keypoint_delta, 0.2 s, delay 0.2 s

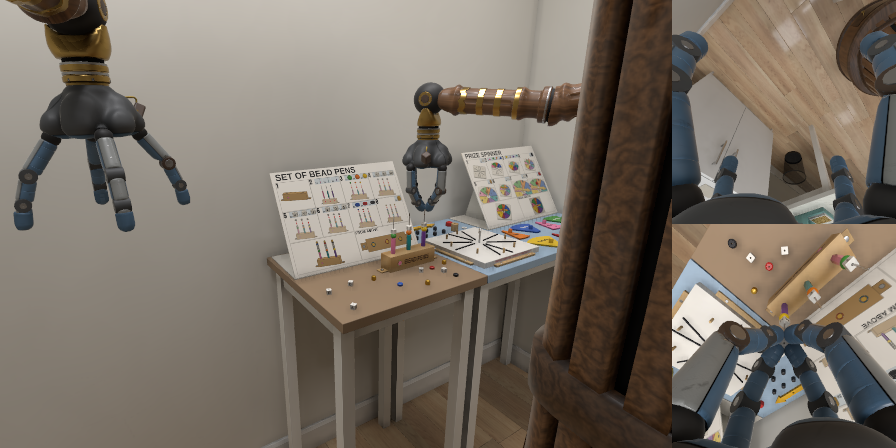R 245 257 1044, 0 100 0, -51 0 86, 8, tips 0 -14 178, 14 0 179, 0 14 178, -14 0 178. L -359 135 587, 0 100 0, 79 0 62, 195, tips 0 110 179, 110 0 179, 0 -110 179, -110 0 179. Base. Camera 1225, -1 28 96, 100 2 0

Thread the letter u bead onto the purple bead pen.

R499528501496500506504500492t500505498i495499497m500495497r505500497 L500500500 B500500500
